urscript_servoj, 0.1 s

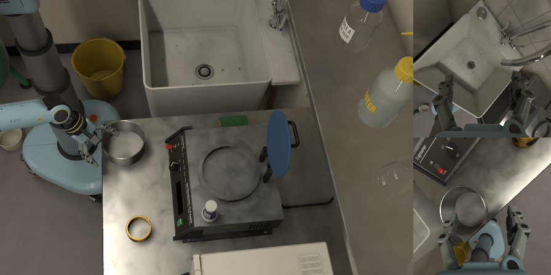R joints -47 40 121 6 -49 -102, 225 -405 96, 45 -14 -88, -66 -72 -22, 93. L joints 30 0 90 0 -95 -136, 601 241 276, 41 0 -91, 64 -71 29, 104. Torso joints 736. Camera 390 -1029 1378, 11 44 -89, 99 -11 6
servoj([-0.8166, 0.6960, 2.1107, 0.0998, -0.8494, -1.7824]) # right
rq_move(27) # right
servoj([0.5187, 0.0001, 1.5664, 0.0004, -1.6643, -2.3671]) # left
rq_move(0) # left
set_torso([0.736])

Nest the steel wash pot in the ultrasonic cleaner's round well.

servoj([-0.7715, 0.6045, 2.0180, 0.0891, -0.7972, -1.8763]) # right
rq_move(125) # right
servoj([0.5203, 0.0001, 1.5631, 0.0001, -1.6631, -2.3670]) # left
